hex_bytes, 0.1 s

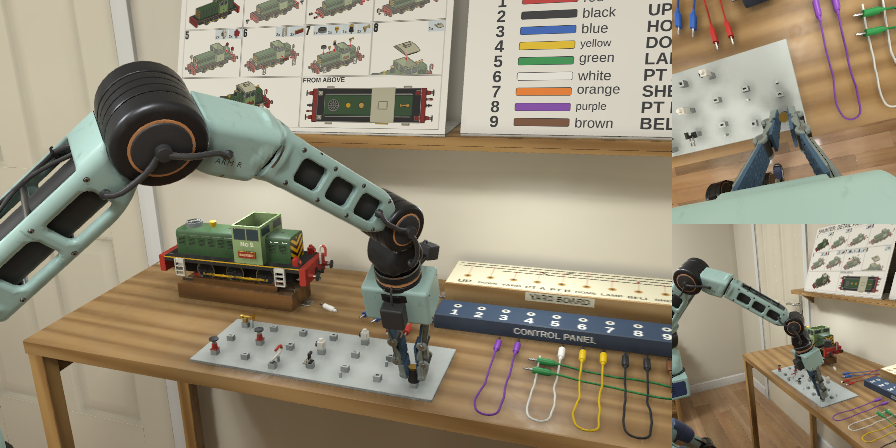R 90 531 927, 12 94 31, 93 0 -38, 15. Base. Camera 1376, -2 31 95, 100 5 0

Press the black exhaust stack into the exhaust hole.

800800800800800800FF2800800800
